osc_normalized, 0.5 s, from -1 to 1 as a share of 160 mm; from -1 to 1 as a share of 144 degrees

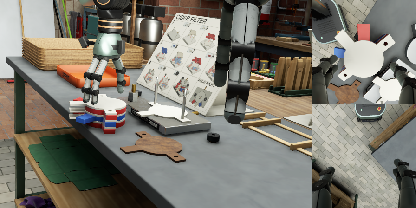R 599 -108 230, 0 0 -100, 0 100 0, 126, tips 0 -75 146, 12 74 147, -12 74 147. L 329 397 78, 0 0 -100, 32 95 0, 116, tips 0 67 145, 12 -66 147, -12 -66 147. Base. Camera 572 -516 317, -12 96 -27, 99 15 9

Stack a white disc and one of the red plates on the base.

[0.000, 0.000, 0.000, 0.000, 0.000, 0.000, -1.00, 0.000, 0.000, 0.000, 0.000, 0.000, 0.000, 0.000, 0.000, 0.000, 0.003, -0.004, -0.168, 0.000, 0.000, 0.000, -0.32, 0.000, -0.060, 0.007, 0.000, 0.077, 0.005, 0.000, 0.063, 0.006, 0.000, 0.000, 0.000]
